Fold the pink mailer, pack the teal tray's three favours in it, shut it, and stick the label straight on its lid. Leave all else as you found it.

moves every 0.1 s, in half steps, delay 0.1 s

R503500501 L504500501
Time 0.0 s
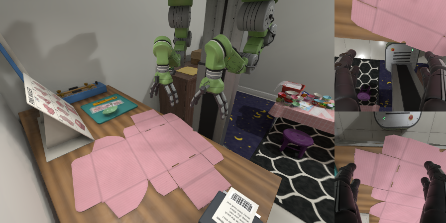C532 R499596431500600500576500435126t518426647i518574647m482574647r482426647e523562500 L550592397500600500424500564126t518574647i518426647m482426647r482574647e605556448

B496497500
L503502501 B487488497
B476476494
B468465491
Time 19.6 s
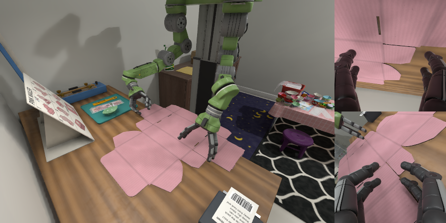C532 R469614435541549423412545481040t518472647i518528647m482530647r482472647e505567535 L534617367464590478571511430126t519574646i518426647m482426647r482574647e585572455

R488460490505508479500 L473500604514502479500
R484470482507510472500 L471504611515502478500
R484478479507512466500 L471506611515502478500
R484478479509514465500 L474508611517502477500
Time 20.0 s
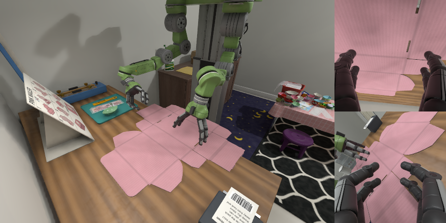C532 R466605432544544422421560488040t518472647i518528647m482528647r482472647e502564532 L529616388478597486572507431126t519574647i518426647m482426647r482574647e585569464

R484478479509514465500e447496457 L472508612517502477500e473490497
R484478479507514466500e450504457 L474508611515502478500e469500493
R483478478507514466500 L476514598515502481500e468502489
R484478479509514465500 L481522580513502485500
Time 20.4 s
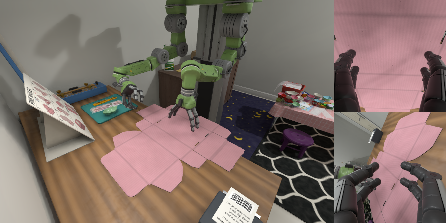C532 R462600426547536420438579499040t518472647i518528647m482528647r482472647e496562527 L523617411494600496572501430126t519574647i518426647m482426647r482574647e584568470

R484476479509514465500 L491536549509500492500
R484478479507514466500 L499548523504500496500
R484478479509514468500 L503534506
R487480482509512468500 L503514503
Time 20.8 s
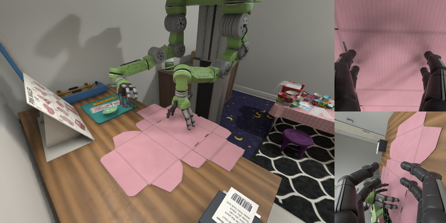C532 R457595421548528417461592509040t518472647i518528647m482528647r482472647e490559523 L521624419500600501572500430126t519573647i518426647m482426647r482574647e583569471

R493486490504508480500
hold
hold
hold
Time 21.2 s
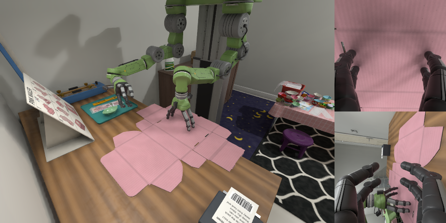C532 R455592418547525415473596513040t518472647i518528647m482528647r482472647e488558521 L521625419500600501571501430126t519574647i518426647m482426647r482574647e583569471

R507502505500500500500
hold
L504504504
R504500504 L504504504
hold
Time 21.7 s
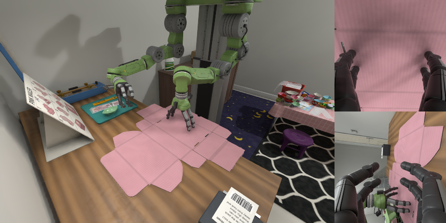C532 R455593418547525415473596513040t518472647i518528647m482528647r482472647e488558521 L521625419500600501571501430126t519574647i518426647m482426647r482574647e583569471

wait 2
R503502506 L501502504 B499500500
R497502506 L496502504 B497502500
R491500505 L489502502 B495505500
R487500504 L486502502 B493508500
